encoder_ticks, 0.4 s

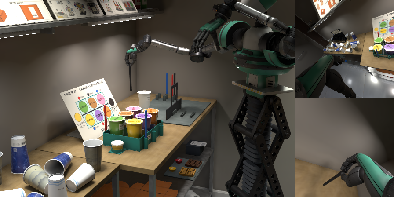R joints 29 59 -1 71 16 -73 43, 475 -715 318, 4 -23 -97, 47 -86 22, 4, tips 16 40 121, 24 59 125, 6 59 125, -10 40 63, -21 39 57. L joints 113 60 -77 120 -96 94 -121, 412 178 530, 0 0 -100, -100 0 0, 96, tips 15 12 123, 21 -106 124, 4 -106 125, -13 -107 122, -28 -104 102. Torso joints 446. Base. Camera 1235 1631 754, -34 -90 -26, -94 35 -1
2373,2725,2040,2855,2225,1213,2542,4,16,40,121,24,59,125,6,59,125,-10,40,63,-21,39,57,3330,2731,1171,3417,956,3117,674,96,15,12,123,21,-106,124,4,-106,125,-13,-107,122,-28,-104,102,446,0,0,2048

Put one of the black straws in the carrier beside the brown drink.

2533,2610,1918,2844,2148,1179,2534,0,16,46,120,23,56,124,6,57,124,-10,40,63,-21,40,56,3330,2732,1171,3417,956,3116,674,96,15,12,123,21,-106,124,4,-106,125,-13,-107,122,-28,-104,102,446,0,0,2048
